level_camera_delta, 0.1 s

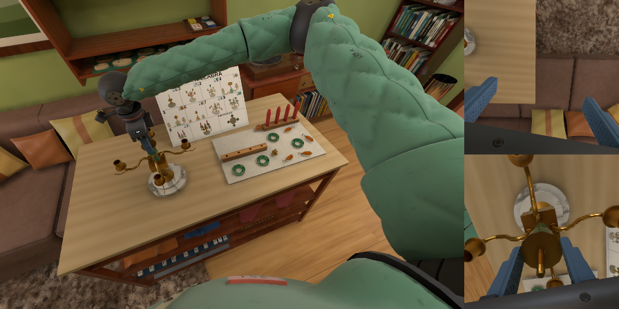R -301 467 433, 0 100 0, -39 0 92, 48. L -717 150 288, 0 100 0, -99 0 -17, 110. Base. Head -9 50. Camera 707, -2 78 63, 100 3 0

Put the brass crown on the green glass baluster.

R500502499500500500516 L499499498500500500500 B500500500
